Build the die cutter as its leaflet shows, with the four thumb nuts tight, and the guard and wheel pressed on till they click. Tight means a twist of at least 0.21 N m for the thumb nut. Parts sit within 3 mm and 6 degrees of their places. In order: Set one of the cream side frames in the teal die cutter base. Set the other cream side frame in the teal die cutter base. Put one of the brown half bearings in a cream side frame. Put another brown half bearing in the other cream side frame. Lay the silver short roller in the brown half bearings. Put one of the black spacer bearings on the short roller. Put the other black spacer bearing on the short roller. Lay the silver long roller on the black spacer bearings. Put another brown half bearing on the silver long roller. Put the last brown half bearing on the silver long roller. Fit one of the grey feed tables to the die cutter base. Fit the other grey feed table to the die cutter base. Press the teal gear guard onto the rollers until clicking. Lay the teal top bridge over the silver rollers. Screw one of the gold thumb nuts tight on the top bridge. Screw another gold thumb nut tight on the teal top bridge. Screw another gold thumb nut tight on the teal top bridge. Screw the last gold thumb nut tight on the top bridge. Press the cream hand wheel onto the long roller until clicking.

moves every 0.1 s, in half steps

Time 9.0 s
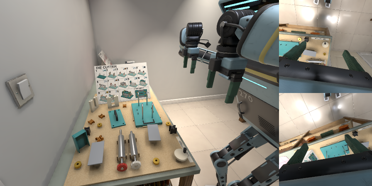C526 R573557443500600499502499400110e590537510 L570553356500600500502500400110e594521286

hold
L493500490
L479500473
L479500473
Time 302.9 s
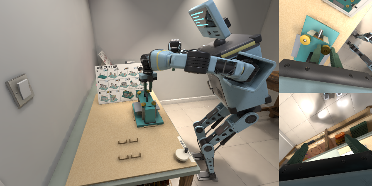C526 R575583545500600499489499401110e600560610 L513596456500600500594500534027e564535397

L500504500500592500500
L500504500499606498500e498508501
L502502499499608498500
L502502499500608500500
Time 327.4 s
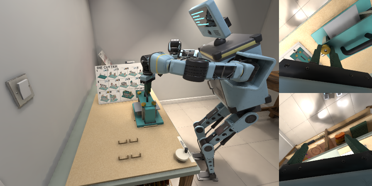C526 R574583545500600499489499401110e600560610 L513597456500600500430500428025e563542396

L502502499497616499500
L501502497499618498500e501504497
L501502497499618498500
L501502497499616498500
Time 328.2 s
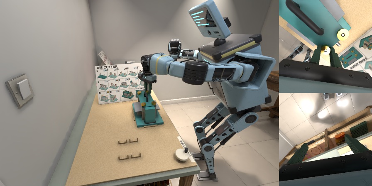C526 R574583545500600499489499401110e600560610 L513597456500600500445500583025e563545395

L499500498499608498500
L499500498498574501500
L499500498498528501500
hold
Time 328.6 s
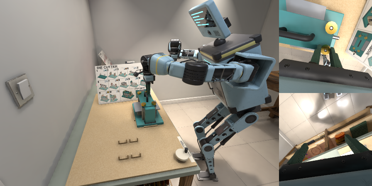C526 R574583545500600499489499401110e600560610 L513597456500600500486500599025e563546395

hold
L499500498500526500500
L499500498500550500500
L499500498500546500500
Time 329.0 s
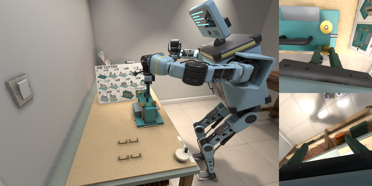C526 R575583545500600499489499401110e600560610 L513597456500600500504500600025e563546395

L499500498500534500500e499494503
L500500500500518500500
hold
hold
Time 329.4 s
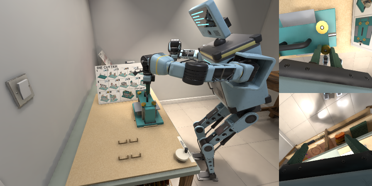C526 R574583545500600499489499401110e600560610 L513597456500600500520500598025e563546395

L499500498500526500500
L499500498500550500500
L500500500500548500500
L500500500500534500500
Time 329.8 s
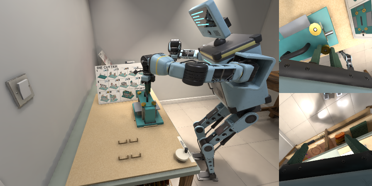C526 R575583545500600499489499401110e600560610 L513598456500600500548500588025e563547395

L500500500500518500500
hold
hold
L500500500500452500514e499496503
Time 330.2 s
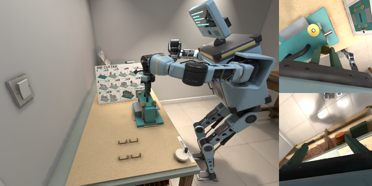C526 R575583545500600499489499401110e600560610 L513598456500600500552500585025e563547395

L500500500500404500510
L500500500500388500500e499494503
L500500500500386500500
L500500500500386500500e502492499
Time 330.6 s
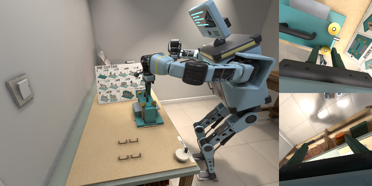C526 R575583545500600499489499401110e600560610 L513598456500600500465500594035e563546395

L500500500500394500478
L500500500500434500500
hold
hold
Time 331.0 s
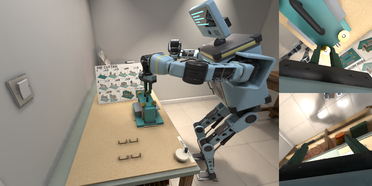C526 R575583545500600499489499401110e600560610 L513597456500600500431500573027e563545396

L502502499498504501500
L502502499498526501500
L502502499499548498500
L502502499499546498500
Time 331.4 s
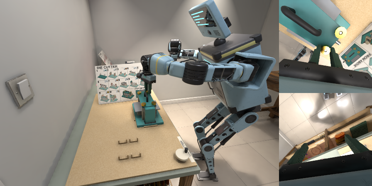C526 R574583545500600499489499401110e600560610 L513597456500600499449500586027e563546396

L502502499499534498500
L499502498500520500500
L499502498
hold
hold
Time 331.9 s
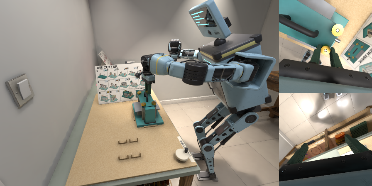C526 R575583545500600499489499401110e600560610 L513597456500600500460500592026e563546396

L499502498500532500500e500494500
L499502498500562500500
L502500499499572498500
L502500499499572498500
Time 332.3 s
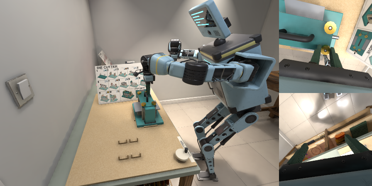C526 R575583545500600499489499401110e600560610 L513597456500600500489500599025e563546396

L500500500500484500500e499498503
hold
hold
hold
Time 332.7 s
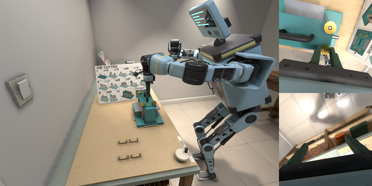C526 R575583545500600499489499401110e600560610 L513597456500600500490500599025e563546396

hold
L499500498501526502500
L499500498501550502500
L499500498500548500500
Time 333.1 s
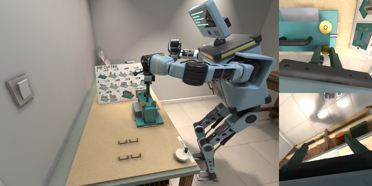C526 R574583545500600499489499401110e600560610 L513597456499600500511500599025e563546395

L499500498500536500500
L500500500500522500500
hold
hold
